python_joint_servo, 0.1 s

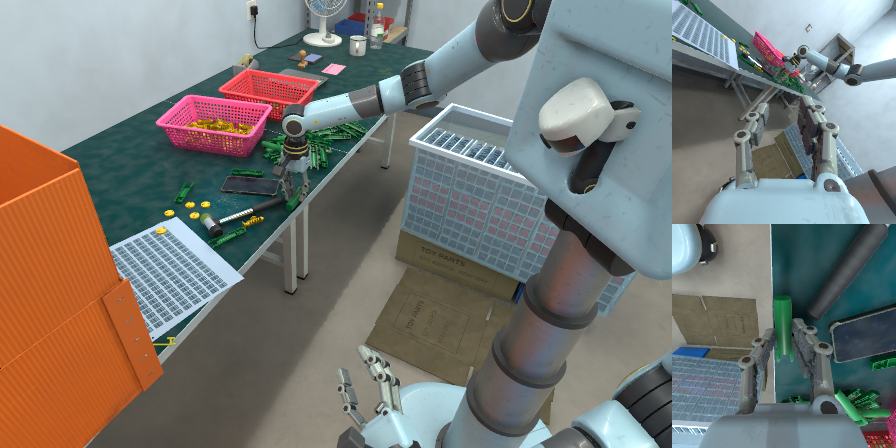R joints 1 47 62 -130 72 -70, 323 -619 20, 0 0 -100, 76 -66 0, 22. L joints 8 0 69 -90 90 -62, 400 15 162, 0 -100 0, -75 0 66, 40. Torso joints 548. Camera 576 346 744, -28 -72 -64, -94 33 5
right.servo_j([0.015, 0.820, 1.089, -2.261, 1.250, -1.221])
right.gripper.move(0.022)
left.servo_j([0.142, 0.007, 1.209, -1.565, 1.572, -1.075])
left.gripper.move(0.040)
torso.move(0.548)

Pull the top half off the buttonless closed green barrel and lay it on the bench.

right.servo_j([0.014, 0.827, 1.099, -2.256, 1.257, -1.216])
right.gripper.move(0.000)
